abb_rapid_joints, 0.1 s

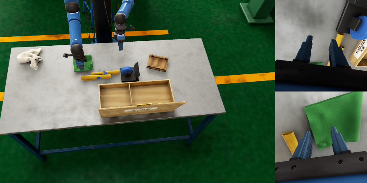R joints -1 23 65 0 -98 -88, 535 -210 914, -17 1 -99, -98 3 17, 44. L joints -21 5 107 -4 -101 -70, 474 79 1006, 20 -1 -98, 98 -1 20, 40. Torso joints 836. Base. Camera 1534 -88 2312, -46 15 -88, 18 98 8
T_ROB_R: MoveAbsJ [-0.6,23.2,65.1,0.4,-98.1,-87.6], vmax, fine, tool0;
T_ROB_R: g_MoveTo 43.7;
T_ROB_L: MoveAbsJ [-21.2,4.5,107.3,-3.9,-100.9,-70.3], vmax, fine, tool0;
T_ROB_L: g_MoveTo 39.9;
Set_torso [836.0];
Set_base [0.0,0.0,0.0];

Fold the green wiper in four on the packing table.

T_ROB_R: MoveAbsJ [-0.8,17.7,77.1,0.0,-99.3,-87.4], vmax, fine, tool0;
Set_base [0.0,0.1,0.0];
